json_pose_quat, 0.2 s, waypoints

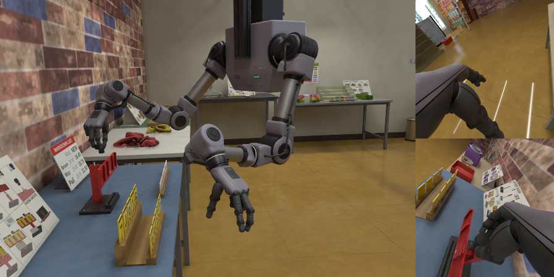R 597 -282 257, -1 0 -100, 74 67 -1, 26, tips 15 25 124, 22 66 125, 5 67 125, -12 43 56, -28 40 51. L 479 397 160, 17 5 -98, 26 -97 0, 96, tips 15 12 123, 26 -105 124, 5 -106 125, -11 -40 66, -27 -38 59. Base. Camera 958 1079 551, -52 -83 -21, -84 54 -3
{"right": {"position": [0.597, -0.282, 0.257], "rotation": [0.007, -0.403, -0.915, 0.001], "gripper": 0.026, "thumb": [0.015, 0.025, 0.124], "index": [0.022, 0.066, 0.125], "middle": [0.005, 0.067, 0.125], "ring": [-0.012, 0.043, 0.056], "little": [-0.028, 0.040, 0.051]}, "left": {"position": [0.479, 0.397, 0.160], "rotation": [0.012, -0.987, -0.129, -0.090], "gripper": 0.096, "thumb": [0.015, 0.012, 0.123], "index": [0.026, -0.105, 0.124], "middle": [0.005, -0.106, 0.125], "ring": [-0.011, -0.040, 0.066], "little": [-0.027, -0.038, 0.059]}, "base": [0.000, 0.000, 0.000]}

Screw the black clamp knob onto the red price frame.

{"right": {"position": [0.622, -0.301, 0.237], "rotation": [0.000, -0.407, -0.913, 0.001], "gripper": 0.011, "thumb": [0.016, 0.039, 0.121], "index": [0.021, 0.058, 0.123], "middle": [0.005, 0.062, 0.123], "ring": [-0.012, 0.042, 0.056], "little": [-0.027, 0.040, 0.051]}, "left": {"position": [0.478, 0.397, 0.160], "rotation": [0.012, -0.987, -0.130, -0.089], "little": [-0.027, -0.037, 0.060]}}
